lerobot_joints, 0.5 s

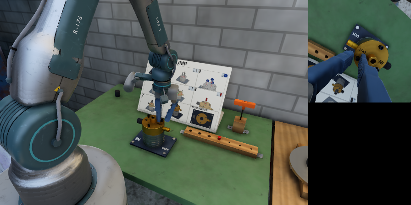R joints 11 29 125 4 26 -28, 457 -78 128, 0 3 -100, -22 97 3, 16. Torso joints 253. Base. Camera -146 -342 601, 77 37 -52, 43 -90 -2
{"j1.pos": 11.5, "j2.pos": 28.7, "j3.pos": 124.9, "j4.pos": 4.3, "j5.pos": 26.5, "j6.pos": -28.2, "grip.pos": 18, "t1.pos": 252.8, "forward.pos": 0.0, "left.pos": 0.0, "turn_left.pos": 0.0}

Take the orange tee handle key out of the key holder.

{"j1.pos": 16.6, "j2.pos": 26.0, "j3.pos": 115.0, "j4.pos": 2.5, "j5.pos": 39.7, "j6.pos": -41.7, "grip.pos": 38, "t1.pos": 252.8, "forward.pos": 0.0, "left.pos": 0.0, "turn_left.pos": 0.0}
